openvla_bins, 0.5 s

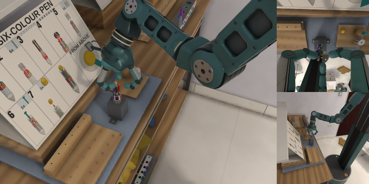R -58 -21 870, -1 69 72, 80 -43 41, 33, tips 0 -24 134, 22 13 137, -22 13 137. Base. Camera 760, 0 -69 -73

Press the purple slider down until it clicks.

128 135 133 128 128 128 62 128 126 130 128 128 128 128 128 128 128 128 128
